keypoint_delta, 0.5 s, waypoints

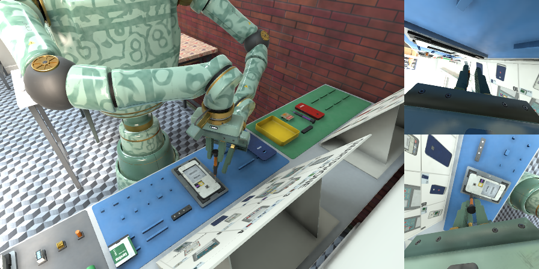R 30 409 405, -1 100 0, -93 -1 37, 17. L 46 490 434, -34 45 -82, 92 -1 -39, 16. Base. Camera 542, -1 64 76, 100 1 0

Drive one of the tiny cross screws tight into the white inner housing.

R504507504484499506517500493 L500500500 B500500500
